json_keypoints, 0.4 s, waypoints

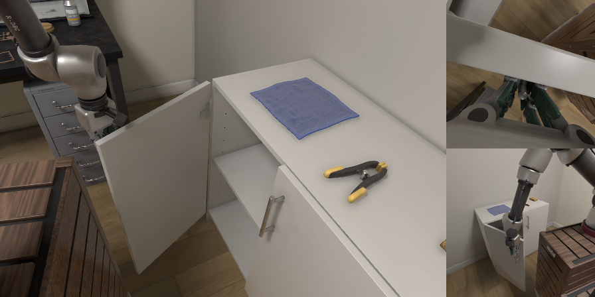R 406 416 716, 0 -2 -100, -80 -60 1, 11. Camera 559 -221 1303, 19 70 -69, 98 -21 6
{"arm": {"points": [406.1, 418.0, 836.3, 418.8, 425.0, 716.2, 393.7, 406.1, 716.5]}}

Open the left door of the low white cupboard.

{"arm": {"points": [367.3, 513.8, 835.7, 376.9, 516.6, 715.7, 358.2, 509.4, 715.7]}}
